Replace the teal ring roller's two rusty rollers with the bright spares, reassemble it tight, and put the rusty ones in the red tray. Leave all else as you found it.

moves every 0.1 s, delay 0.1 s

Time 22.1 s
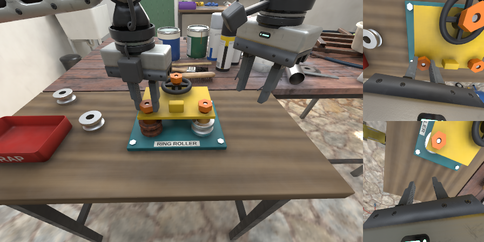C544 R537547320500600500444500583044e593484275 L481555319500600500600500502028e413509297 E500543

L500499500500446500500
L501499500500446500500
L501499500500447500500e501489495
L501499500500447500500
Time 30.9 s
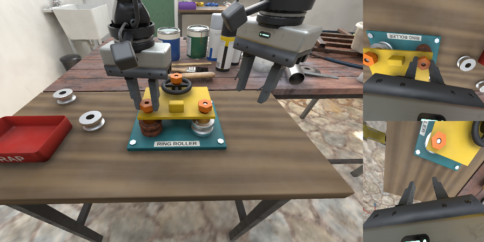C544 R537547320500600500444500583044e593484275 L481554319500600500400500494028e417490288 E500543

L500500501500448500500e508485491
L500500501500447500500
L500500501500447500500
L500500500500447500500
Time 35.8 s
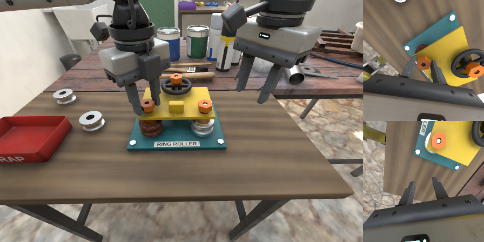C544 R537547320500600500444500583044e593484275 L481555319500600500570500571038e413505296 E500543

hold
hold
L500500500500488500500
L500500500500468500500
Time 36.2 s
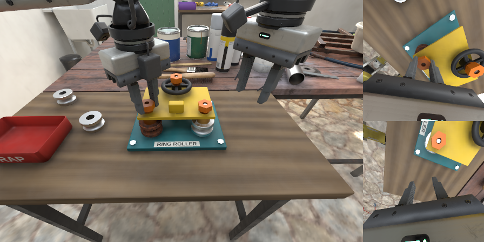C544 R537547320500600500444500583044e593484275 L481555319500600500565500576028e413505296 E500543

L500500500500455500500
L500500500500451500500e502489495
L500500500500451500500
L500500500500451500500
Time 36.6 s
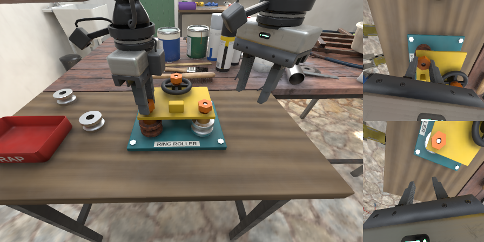C544 R537547320500600500444500583044e593484275 L481555319500600500500500600028e413501294 E500543

L500500500500451500500e503488495
L500500500500450500500
L500500500500450500500
L500500500500451500500
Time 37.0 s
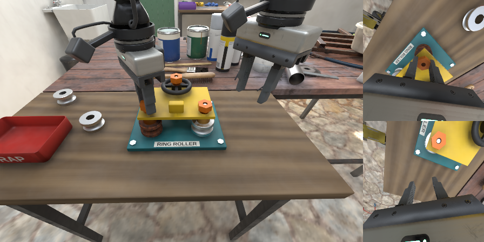C544 R537547320500600500444500583044e593484275 L481555319500600500431500572028e414496292 E500543

L500500500500451500500e505487493
L500500500500451500500
L500500500500450500500
L500500500500450500500
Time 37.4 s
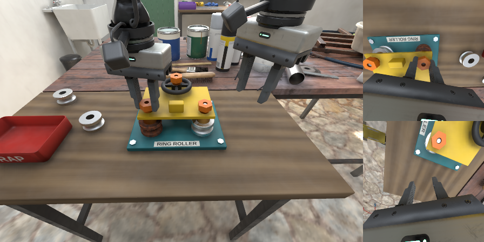C544 R537547320500600500444500583044e593484275 L481554319500600500400500506028e416491289 E500543

L500500500500451500500e507486492
L500500500500451500500
L500500500500450500500
L500500500500450500500
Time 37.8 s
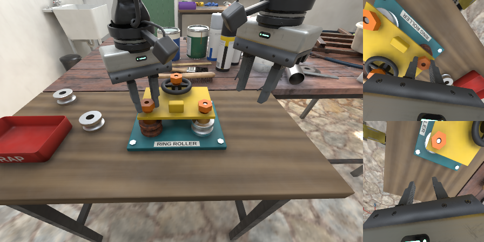C544 R537547320500600500444500583044e593484275 L481554319500600500423500436028e419485285 E500543

L501500500500451500500
L501500500500451500500e512485490
L500499500500458500500
L500498500500470500500
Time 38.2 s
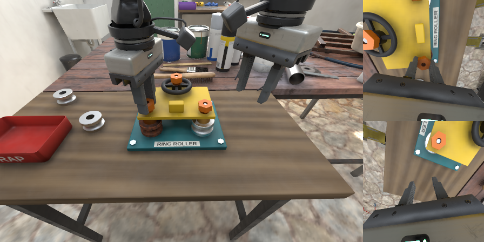C544 R537547320500600500444500583044e593484275 L481554319500600500484500401028e423479281 E500543

L500498500500483500500
hold
L500500500500499500500
hold
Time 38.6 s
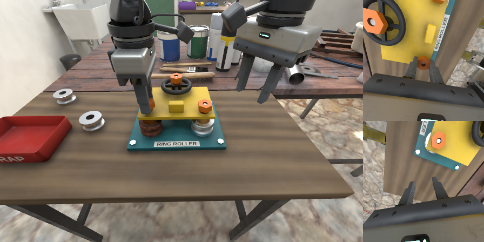C544 R537547320500600500444500583044e593484275 L481554319500600500500500400028e424478280 E500543

hold
R486500500 L500486500
R471500500 L498475500
R460500499 L486479498
R455500499 L473490495
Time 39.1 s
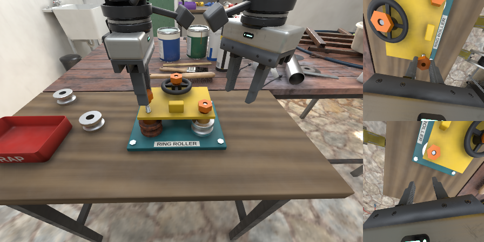C544 R526547320500600500444500583044e585482279 L479547319500600500499500400028e421477277 E500543

R460500499 L464502492e467508488
R472500500 L460512491e461516491
R486500500 L463523492e461523496
L469532493e467525500
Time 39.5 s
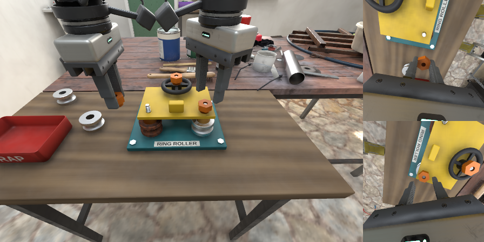C544 R514547320501600500444500583044e575481283 L462551315500600500499500400028e405483273 E500543

R500500500 L478539495
L486542497e486521508
L493539499e490522512
L497533499e495517511
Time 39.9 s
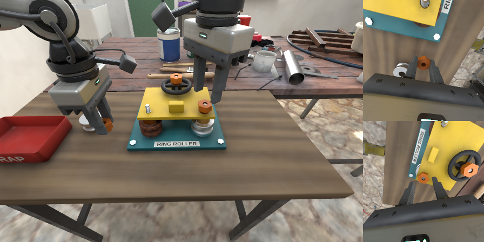C544 R514547320500600500444500583044e575481283 L455569314500600500499500400028e398493276 E500543

L499522499
L500512500
L500505500
hold
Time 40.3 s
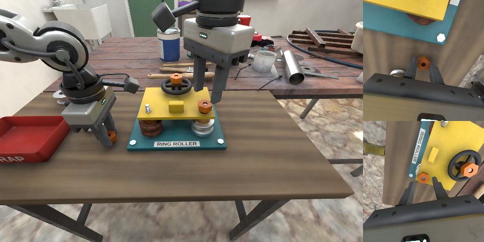C544 R514547320500600500444500583044e575481283 L455576314500600500499500400028e397496278 E500543

hold
R500506500500503500497
R500513500500506500500
R499520500
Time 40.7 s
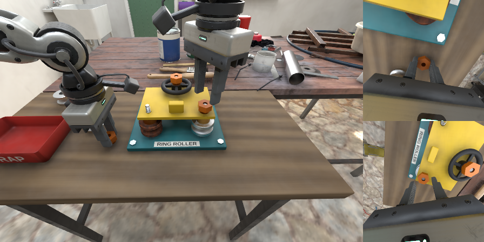C544 R514550320500600500448500586041e574481283 L455576314500600500499500400028e397496278 E500543

R499522500
R500514500
hold
R500500500
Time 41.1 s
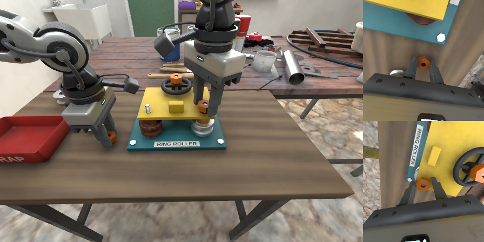C544 R513556320500600500449500586041e574483285 L455576314500600500499500400028e397496278 E500543

R500500500500500500460
hold
R500500500
hold
R500500500500497500500
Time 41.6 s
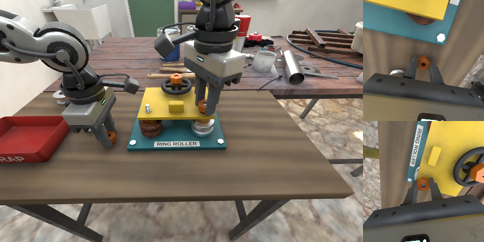C544 R513556320500600500449500586029e574483285 L455576314500600500499500400028e397496278 E500543

R500500500500478500500
R500500500500456500500
R500500500500448500500e508513508
R500500500500447500500
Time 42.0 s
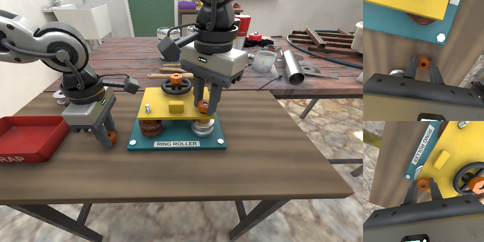C544 R513556320500600500417500556029e577487288 L455576314500600500499500400028e397496278 E500543

R500500500500446500500
R500500500500446500500
R500500500500446500500e505512507
R500500500500446500500
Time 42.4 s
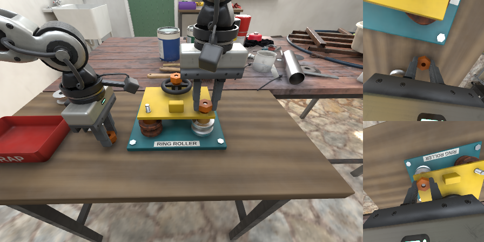C544 R513555320500600500402500478029e580493291 L455575314500600500499500400028e397496278 E500543

R500500500500447500500
R500500500500447500500
R500500500500446500500e502510505
R500500500500446500500
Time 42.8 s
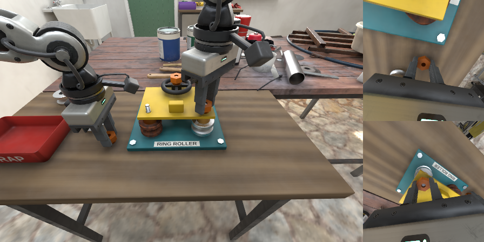C544 R513555320500600500449500414029e581498294 L455576314500600500499500400028e397496278 E500543

R500500500500446500500
R500500500500446500500
R500500500500446500500
R500500500500447500500e500509504
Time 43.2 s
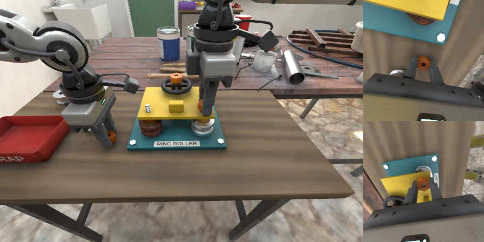C544 R513555320500600500529500404029e582504297 L455575314500600500499500400028e397496278 E500543

R500500500500447500500
R500500500500446500500
R500500500500446500500
R500500500500446500500e500507503
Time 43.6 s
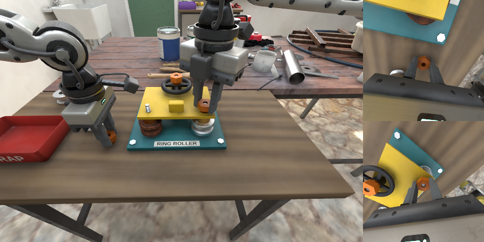C544 R513555320500600500590500455029e582509299 L455575314500600500499500400028e397496278 E500543

R500500500500446500500
R500500500500446500500
R500500500500446500500
R500500500500450500500
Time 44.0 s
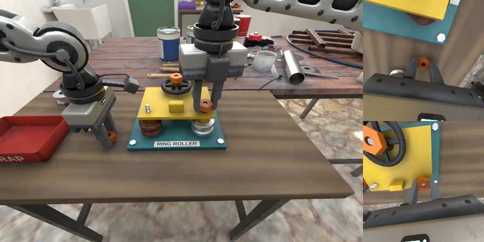C544 R513555320500600500594500535029e582513300 L455576314500600500499500400028e397496278 E500543

R500500500500469500500e499502501
hold
hold
hold
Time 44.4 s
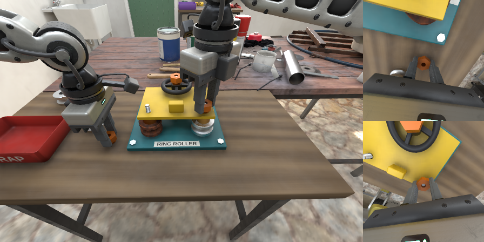C544 R513555320500600500574500567029e582513301 L455576314500600500499500400028e397496278 E500543

R500500500500500500510
hold
hold
hold
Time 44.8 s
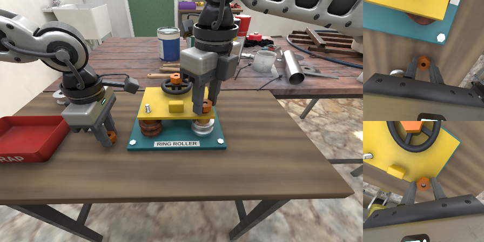C544 R513555320500600500574500567039e582513301 L455576314500600500499500400028e397496278 E500543

R500500500500512500500
R500500500500533500500
R500500500500548500500
R500500500500553500500e501490496
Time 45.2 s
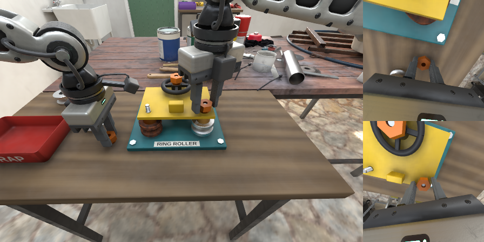C544 R513555320500600500595500530039e582512300 L455576314500600500499500400028e397496278 E500543

R500500500500553500500
R500500500500553500500
R500500500500553500500
R500500500500552500500e500488495
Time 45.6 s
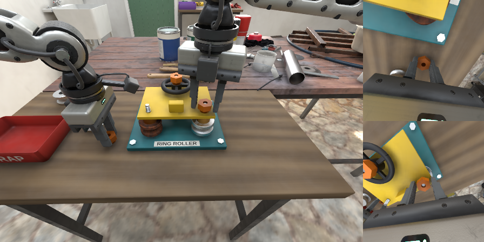C544 R513555320500600500588500452039e582508299 L455575314500600500499500400028e397496278 E500543

R500500500500552500500
R500499500500553500500
R500500500500553500500
R500500500500553500500
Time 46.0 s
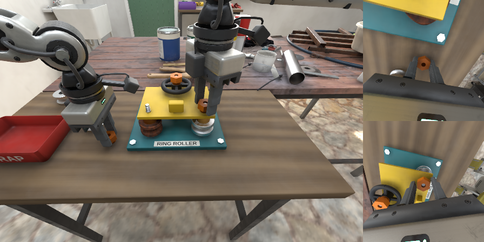C544 R513555320500600500526500403039e582503297 L455575314500600500499500400028e397496278 E500543

R500500500500553500500e499487494
R500500500500553500500
R500500500500552500500
R500500500500552500500
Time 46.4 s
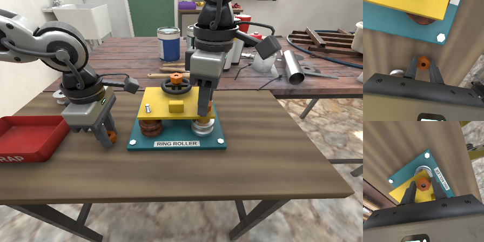C544 R514555320500600500448500414039e581498294 L455575314500600500499500400028e397496278 E500543

R500500500500553500500e496486493
R500500500500553500500
R500500500500553500500
R500500500500553500500
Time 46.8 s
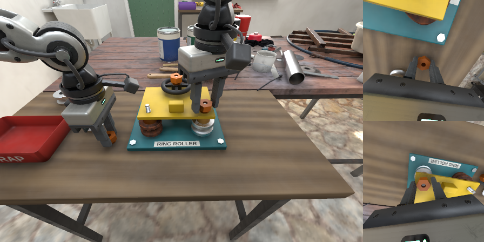C544 R514555320500600500402500478039e579493291 L455576314500600500499500400028e397496278 E500543

R500500500500552500500e494485491
R500500500500552500500
R500500500500553500500
R500500500500553500500
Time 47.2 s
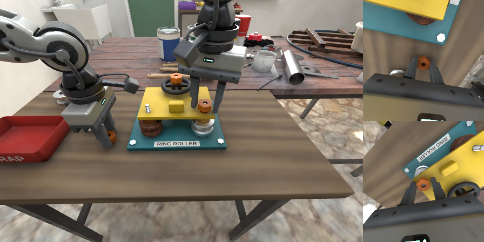C544 R514555320500600500417500555039e577486287 L455575314500600500499500400028e397496278 E500543

R500500500500552500500
R500500500500552500500
R500500500499541500500e490487491
R499499500499520500500
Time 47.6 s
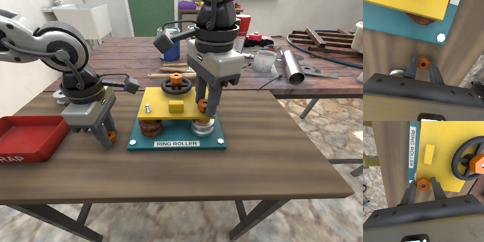C544 R514555320500600500475500597039e573481283 L455576314500600500499500400028e397496278 E500543

R500499500
hold
R500500500500499500461
hold
